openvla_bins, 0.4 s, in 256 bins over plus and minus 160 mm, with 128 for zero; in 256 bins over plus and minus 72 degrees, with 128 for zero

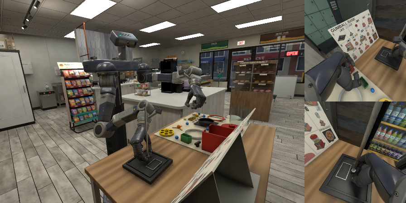R -22 242 614, 36 93 -7, -64 19 -74, 16, tips 15 32 124, 24 63 125, 5 62 124, -10 43 56, -22 41 51. L 201 40 744, -37 93 9, -34 -23 91, 13, tips 17 -27 106, 18 -67 107, 6 -44 74, -10 -40 66, -21 -39 60. Base. Camera 1314, -4 -97 -22

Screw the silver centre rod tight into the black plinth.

127 129 127 126 58 112 61 128 127 129 128 129 128 129 129 129 128 126 133 129 126 134 128 128 128 128 128 128 35 128 128 128 128 128 128 128 128 128 128 128 128 128 128 128 128 128 128
